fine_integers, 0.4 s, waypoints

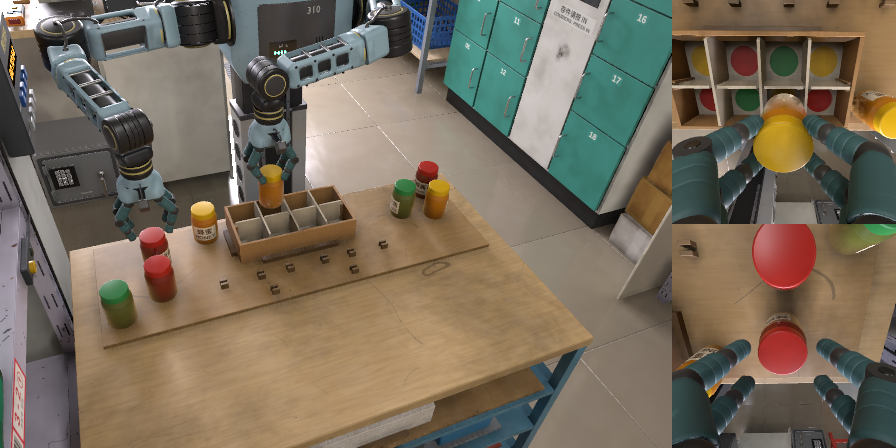R 402 -445 119, -1 0 -100, -6 -100 0, 55, tips 19 -35 131, 19 35 131, -19 35 131, -19 -35 131. L 376 -173 163, 0 0 -100, -6 -100 0, 31, tips 19 23 130, 19 -24 131, -19 -24 131, -19 24 131. Base. Camera 1296 -497 855, -67 36 -65, 43 90 5
40150,-44532,11855,31373,-1003,-80,5471,1860,-3549,13083,1857,3542,13132,-1857,3547,13113,-1857,-3515,13105,37641,-17307,16320,-31396,972,41,3078,1924,2260,13015,1857,-2438,13065,-1857,-2444,13067,-1857,2367,13067,0,0,0

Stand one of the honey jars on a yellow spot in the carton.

40299,-44469,9857,31382,-1006,-74,4438,1860,-3049,13083,1857,3042,13133,-1857,3047,13113,-1857,-3015,13105,37686,-17384,13974,-31331,837,213,1620,1865,367,12308,1857,657,11687,-1857,548,11767,-1857,-648,11708,-6,-20,-1
